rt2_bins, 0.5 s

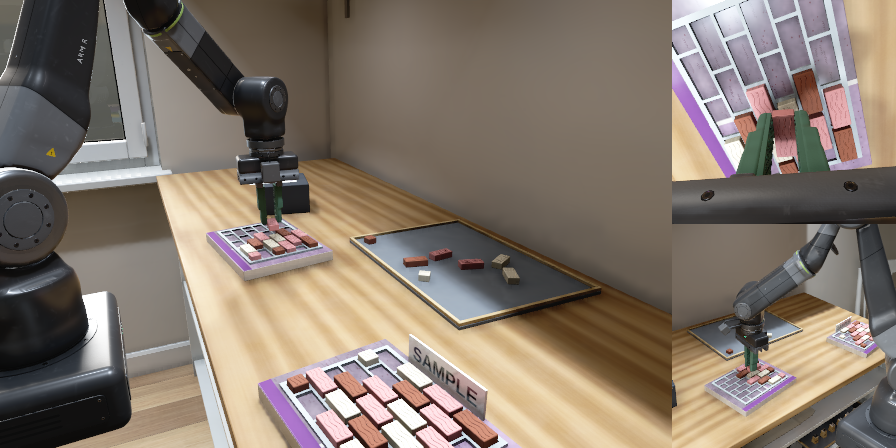R 464 184 73, 0 0 -100, 99 -15 0, 17. Base. Camera 191 -702 370, 40 86 -32, 90 -43 -2

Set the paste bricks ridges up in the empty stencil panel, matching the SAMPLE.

0 80 137 118 128 127 171 254 128 128 128
